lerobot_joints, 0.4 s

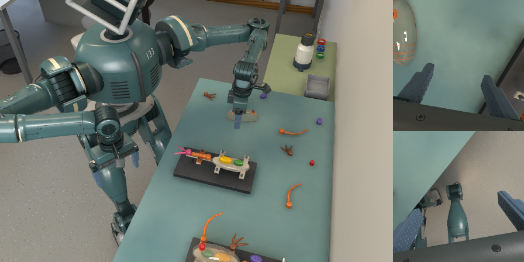R joints 125 55 -116 131 -73 81 -110, 329 -202 168, 0 -1 -100, 0 -100 1, 110. L joints 71 75 -70 133 89 -95 99, 323 285 106, -1 -1 -100, 68 -74 0, 70. Torso joints 360. Base. Camera 1000 -435 1014, -56 44 -71, 61 79 1
{"right_j1.pos": 125.2, "right_j2.pos": 55.2, "right_j3.pos": -115.5, "right_j4.pos": 131.4, "right_j5.pos": -72.5, "right_j6.pos": 81.4, "right_j7.pos": -109.7, "right_grip.pos": 100, "left_j1.pos": 71.3, "left_j2.pos": 75.4, "left_j3.pos": -69.7, "left_j4.pos": 132.7, "left_j5.pos": 88.7, "left_j6.pos": -94.7, "left_j7.pos": 98.9, "left_grip.pos": 64, "t1.pos": 360.0, "forward.pos": 0.0, "left.pos": 0.0, "turn_left.pos": 0.0}

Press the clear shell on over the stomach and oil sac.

{"right_j1.pos": 125.1, "right_j2.pos": 55.2, "right_j3.pos": -115.6, "right_j4.pos": 131.4, "right_j5.pos": -72.6, "right_j6.pos": 81.4, "right_j7.pos": -109.7, "right_grip.pos": 100, "left_j1.pos": 63.7, "left_j2.pos": 98.3, "left_j3.pos": -73.2, "left_j4.pos": 136.7, "left_j5.pos": 86.5, "left_j6.pos": -81.3, "left_j7.pos": 85.0, "left_grip.pos": 64, "t1.pos": 360.0, "forward.pos": -0.1, "left.pos": -0.1, "turn_left.pos": 0.0}
